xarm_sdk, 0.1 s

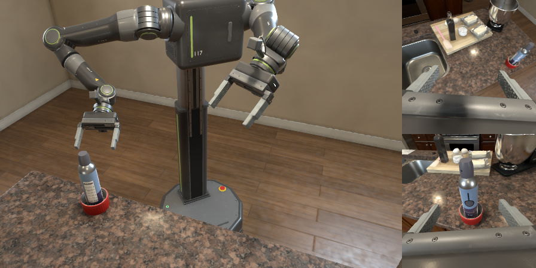R 322 -519 1095, 83 -39 -41, -43 -90 0, 110. L 663 -210 1332, 20 -74 -64, -97 -26 0, 110. Camera 1244 -541 1726, -75 33 -57, 40 92 0
right.set_servo_cartesian([321.7, -519.2, 1095.0, 179.8, -66.1, -25.2])
right.set_gripper_position(848)
left.set_servo_cartesian([663.1, -209.6, 1331.6, 179.8, -50.2, -74.8])
left.set_gripper_position(848)

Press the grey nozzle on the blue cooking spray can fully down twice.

right.set_servo_cartesian([319.7, -518.6, 1097.7, 179.6, -66.3, -25.1])
left.set_servo_cartesian([663.2, -209.8, 1331.8, 179.8, -50.2, -74.8])
